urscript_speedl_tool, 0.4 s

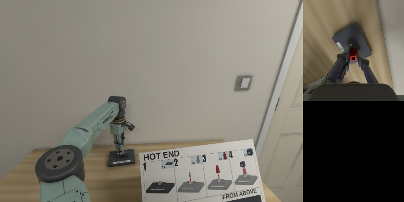R -165 483 618, 0 100 1, 33 0 94, 20. Base. Camera 1372, 0 34 94, 100 0 0

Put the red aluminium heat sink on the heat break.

speedl(in_tool([-0.001, 0.000, 0.000, -0.01, -0.01, 2.01]), a=5)
rq_move(255)
set_base([0.000, 0.000, 0.000])
